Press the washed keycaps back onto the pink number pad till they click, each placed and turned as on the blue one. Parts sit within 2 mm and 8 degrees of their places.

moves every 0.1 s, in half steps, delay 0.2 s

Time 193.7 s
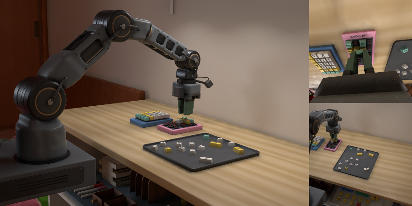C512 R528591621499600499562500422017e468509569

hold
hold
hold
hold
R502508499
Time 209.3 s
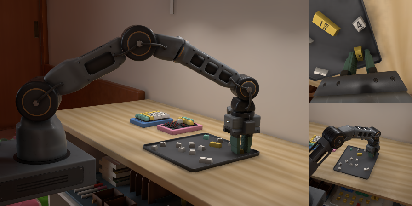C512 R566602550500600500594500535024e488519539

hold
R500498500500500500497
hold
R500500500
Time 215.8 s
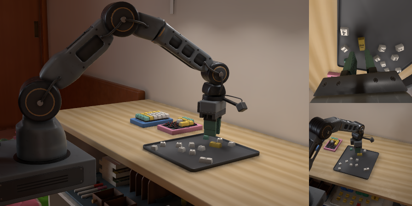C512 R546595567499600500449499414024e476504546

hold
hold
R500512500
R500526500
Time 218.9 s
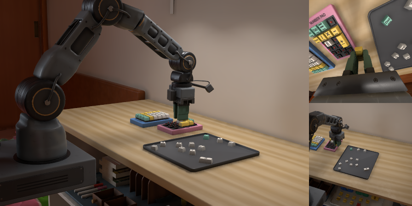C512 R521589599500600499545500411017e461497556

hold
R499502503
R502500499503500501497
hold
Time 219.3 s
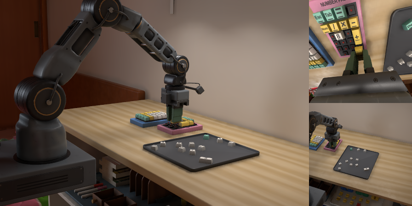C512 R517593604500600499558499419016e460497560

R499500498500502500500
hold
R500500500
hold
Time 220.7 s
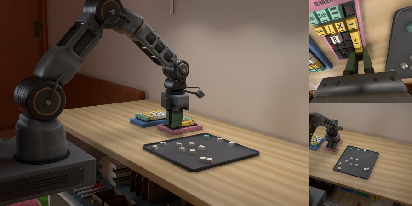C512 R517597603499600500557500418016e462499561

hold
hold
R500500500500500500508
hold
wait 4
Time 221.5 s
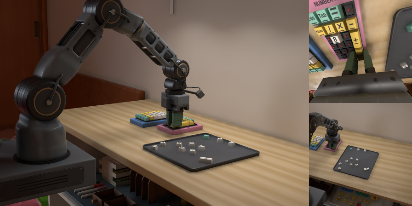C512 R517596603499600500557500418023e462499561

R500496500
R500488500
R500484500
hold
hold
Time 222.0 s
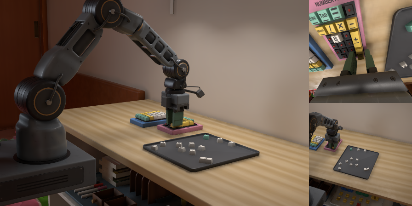C512 R517595603499600500557500418024e461498560

hold
R500500500500500500476
hold
hold
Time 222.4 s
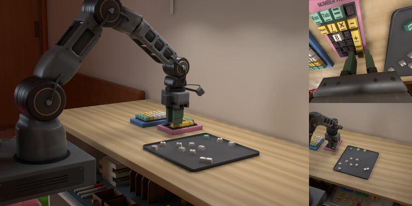C512 R517594603499600500557500418024e461498560

hold
hold
hold
R504500502
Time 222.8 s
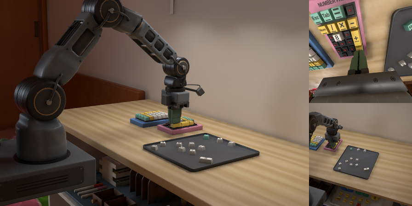C512 R517594603499600500557500418000e461498560

R509500507
R509504507
R505514504
R501520502
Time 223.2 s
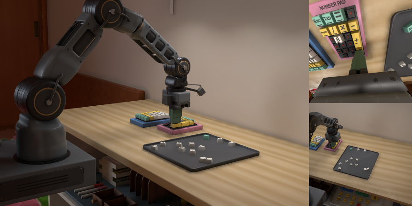C512 R518594604499600500557500418000e462499561

R501526502
R501530502
hold
R501524502
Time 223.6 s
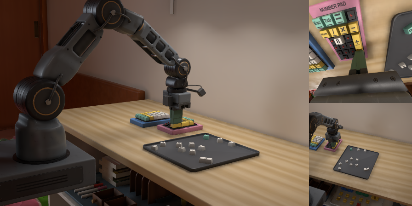C512 R518595604500600500557500418000e462499561

R501512502
R501502502
hold
hold
hold
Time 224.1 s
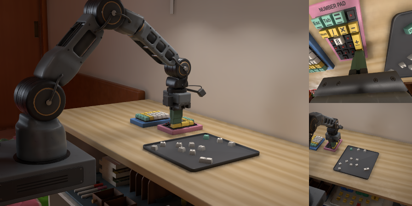C512 R518595604499600499557500418000e462499561

R500478500500500500524
R501458497500502500500
R502462487502520499500
R502484476500544500500
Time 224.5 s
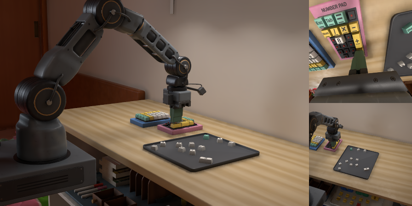C512 R519591604499600499557500418000e461498560

R502496461500570500500
R503500451500588500500
R504498444500598500500
R502500445500600500500
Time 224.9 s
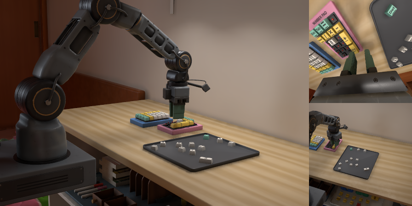C512 R519588598500600500521500402024e459496557

R504500444500602500500
R504500444500600500500
R504500444500602500500
R502500445500600500500
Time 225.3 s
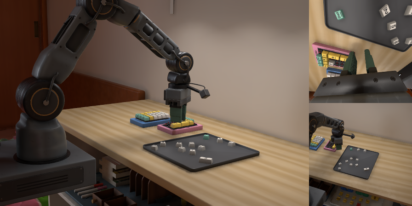C512 R520588586500600500448500415024e458493551

R503502447500598500500
R502506445498600501500
R502518450498590501500
R503532458500576500500
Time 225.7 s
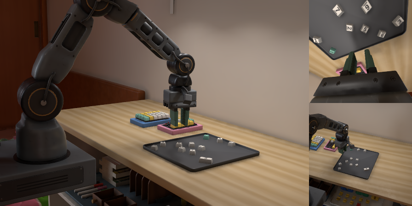C512 R520589574500600500404500474024e457490546

R503536470500556500500
R502530480500536500500
R499518491500518500500
R501504497500506500500
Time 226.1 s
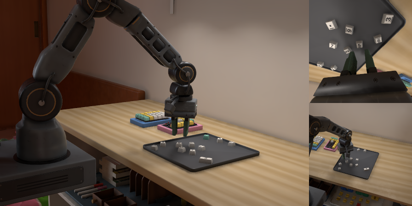C512 R520595566499600500403499524024e459491543

R500498500
hold
R500502500
R500512500
R500524500
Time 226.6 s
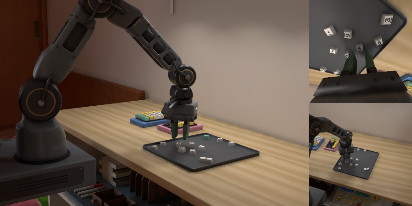C512 R520596565499600500404499530024e460491543

R500526500
R500522500
hold
hold
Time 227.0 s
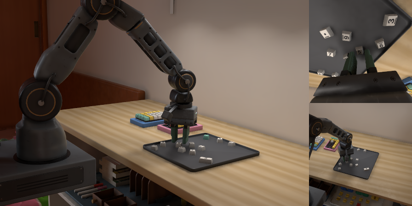C512 R520600565499600500404499529024e462493544

R500500500
hold
R500500500500500500497
hold
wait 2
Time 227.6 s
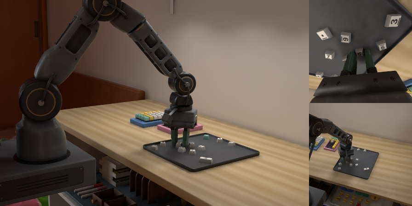C512 R520602565499600500404499529024e463493544

R500500500500500500497
hold
R500500500500500500497
hold
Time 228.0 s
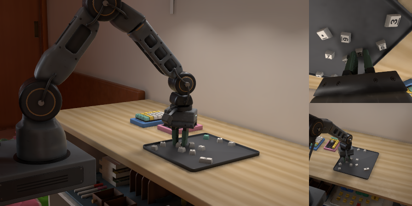C512 R520602565499600500404499529018e462493544

R500496500500500500497
R500478500
R499458503500498500500
R498452515500480500500
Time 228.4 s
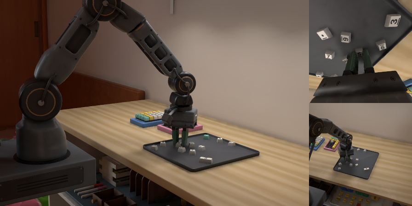C512 R520601565499600500404499529017e462493544

R497458530500456500500
R497466549500430500500
R495472561500410500500
R493482570500402500500
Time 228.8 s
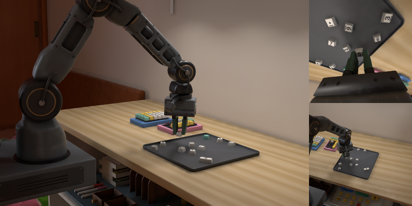C512 R520592568500600500401500513016e458490544

R493494570500400500500
R494500571500398500500
R495502569500400500500
R495500569500400500500
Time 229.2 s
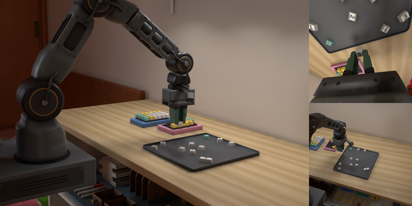C512 R519588583500600500416499445016e457491549

R495500569500400500500
R495500569502402499500
R494500567501404502500
R493504562501410502500
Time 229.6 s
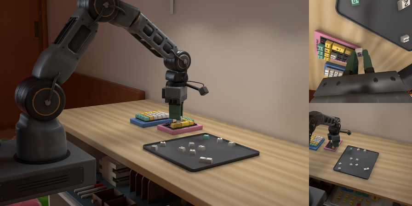C512 R518588598500600499478499403016e459495556

R494508552500422500500
R495516538500442500500
R498522524500464500500
R500516512502482499500
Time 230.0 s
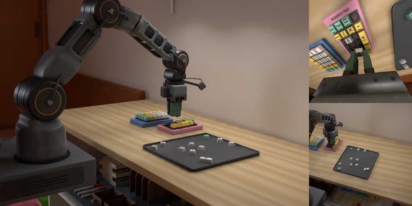C512 R517589611499600499543500410016e460499563

hold
R500500500
hold
R500502500
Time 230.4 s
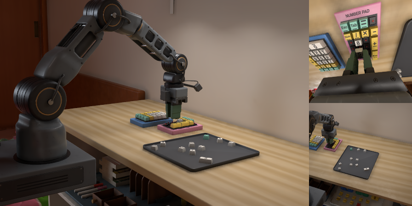C512 R516592615500600500558500419016e461501565

R499508498
R499516498
R500522500
R500520500
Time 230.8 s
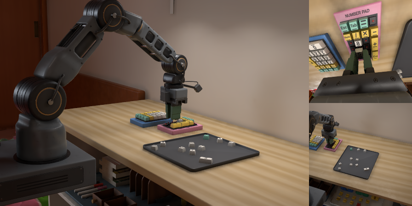C512 R516594615500600500558500418016e461501565

R500512500
hold
hold
hold
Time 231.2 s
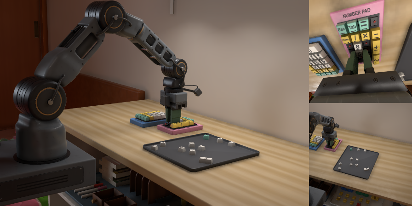C512 R516597615500600500558500418016e462502566

hold
R500508500500500500492
R500516500498500501492
R500524500498500501492
R500530500
hold
R500526500
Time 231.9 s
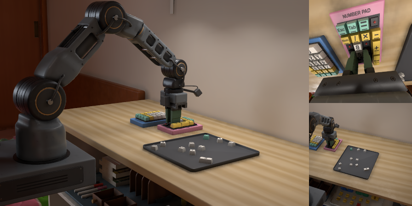C512 R516597615500600500558500418017e463503567

R500514500
R500502500
R500500500
hold
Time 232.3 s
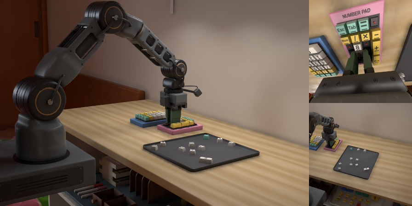C512 R516597615500600500558499418016e463503567

R500500500
hold
R500500500500500500510
R500500500500500500508
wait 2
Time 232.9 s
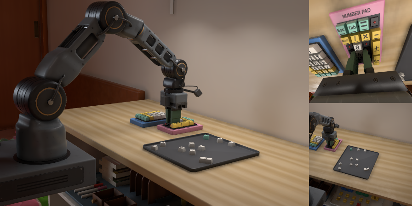C512 R516597615500600499558500418016e463503567

R500496500
R500476500
R501458495
R506458475500508500500
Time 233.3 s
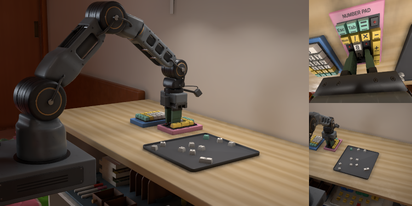C512 R516597615500600499558500418024e463503566

R511470449500516500500
R519484419500526500500
R524494397500536500500
R527500386500540500500
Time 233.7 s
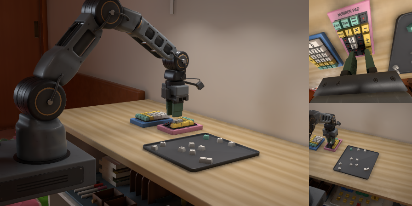C512 R517589609500600499553500415024e460498562

R527502386500538500500
R528502383500538500500
R528500383498540501500
R526500384498540501500
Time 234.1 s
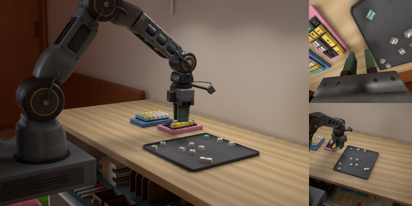C512 R523588585500600500527500404024e460493551

R527506386500538500500
R525520398500534500500
R522532412497530499500
R516536434497522499500
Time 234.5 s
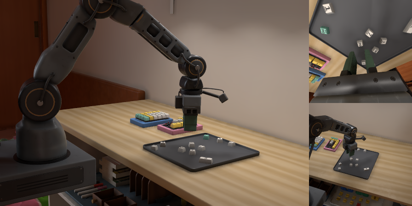C512 R528589560499600501498501400024e461492541

R509530457500514500500
R504518479
hold
hold
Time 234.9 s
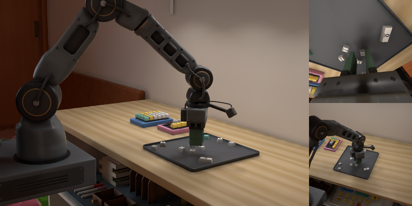C512 R532596545499600500480500402024e465494536

hold
R501512502
R501524502
R500526500
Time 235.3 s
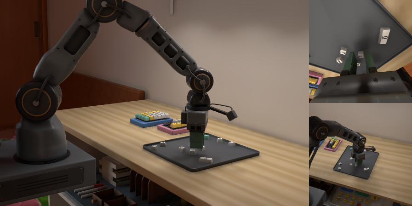C512 R532597544499600500480500402024e466494535

R500520500
R500512500
hold
hold
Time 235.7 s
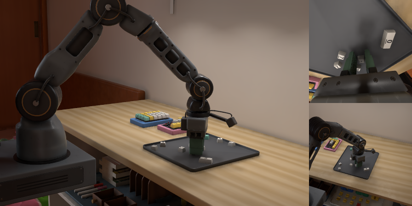C512 R532602544499600500480500402024e468496536

hold
R500500500500500500497
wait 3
R500500500500500500497
hold
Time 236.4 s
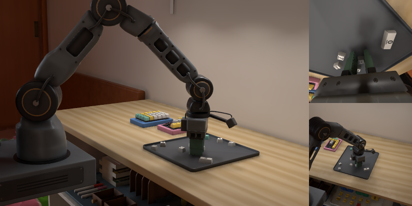C512 R532602544499600500480500402021e469496536

R500500500500500500497
hold
R500500500500500500497
hold
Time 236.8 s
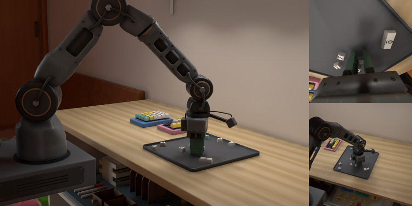C512 R532602544499600500480500402017e469496536

R500488500
R500466500
R497452511499490498500
R490456530500470500500
R483464552500446500500
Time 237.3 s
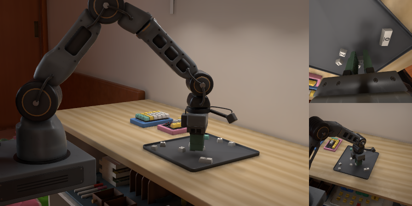C512 R532597545499600500481500402016e467495536

R477466574500422500500
R473474586500408500500
R473488591500404500500
R472500589500406500500
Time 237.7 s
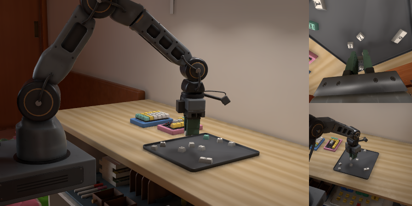C512 R528589558500600500528500404016e461491539

R472502589500406500500
R472500589500404500500
R470500590500404500500
R472500589501404502500
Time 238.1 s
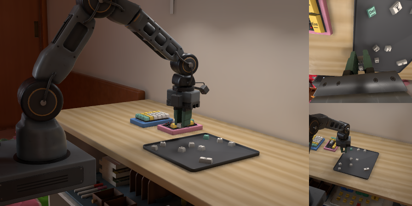C512 R521588580500600499589500455016e458492548

R470500590501404502500
R473502586500410500500
R476504577502418499500
R481514558501436502500
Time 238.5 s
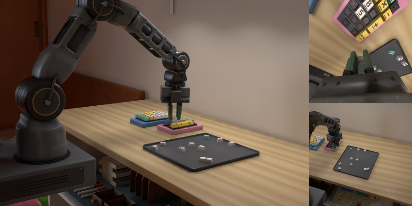C512 R516588597499600499599501516016e457493554

R487522540501454502500
R494522525500474500500
R498510508502490499500
hold
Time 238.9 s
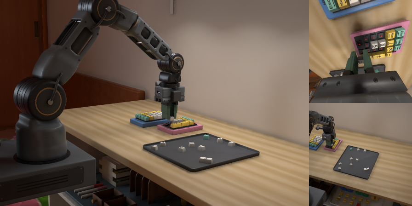C512 R512592609499600499582501557016e458497562

hold
R500500500
R500504500
R500512500
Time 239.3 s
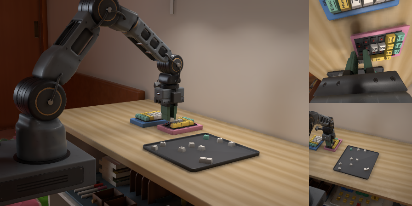C512 R512593609499600500581500558016e458497562

R500518500
R500522500
R500516500
R499508498
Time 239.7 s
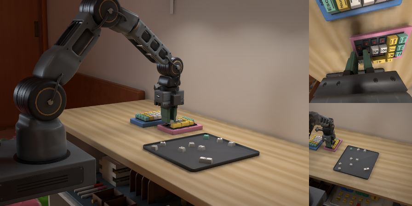C512 R512595609499600500582500558016e459498563

hold
hold
R502508499500500500492
R502516499500500500492
R500524500498500501492
